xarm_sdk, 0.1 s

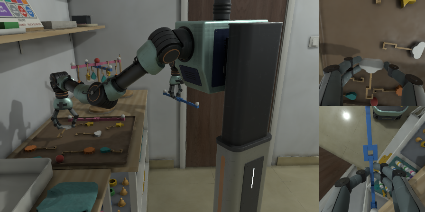R 629 -193 904, 1 0 -100, -10 100 -1, 2, tips 0 -10 145, 12 9 147, -12 9 146. L 547 529 901, 1 2 -100, -43 -90 -2, 49, tips 0 35 145, 12 -31 146, -12 -32 147. Base. Camera -684 703 1390, 82 -48 -33, -51 -86 -2
right.set_servo_cartesian([628.8, -193.0, 904.0, -179.7, 0.6, -174.4])
right.set_gripper_position(11)
right.move_thumb(0.0, -10.2, 145.0)
right.move_index(11.5, 8.5, 146.7)
right.move_middle(-11.5, 8.6, 146.1)
left.set_servo_cartesian([546.7, 529.2, 901.2, -178.8, -0.2, -25.2])
left.set_gripper_position(332)
left.move_thumb(0.0, 34.9, 145.4)
left.move_index(11.5, -31.2, 146.3)
left.move_middle(-11.5, -31.7, 146.6)
base.move(0.0, 0.0, 0.0)

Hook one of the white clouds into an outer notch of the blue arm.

right.set_servo_cartesian([636.0, -193.4, 899.0, -179.7, 0.1, -174.4])
right.set_gripper_position(0)
right.move_thumb(0.0, 13.9, 131.9)
right.move_index(11.5, -13.3, 135.7)
right.move_middle(-11.5, -11.2, 135.4)
left.set_servo_cartesian([553.8, 528.5, 896.8, -179.0, 0.3, -25.3])
left.set_gripper_position(234)
left.move_thumb(0.0, 26.8, 144.1)
left.move_index(11.5, -26.9, 145.4)
left.move_middle(-11.5, -26.5, 145.4)
base.move(1.7, 0.5, 0.0)
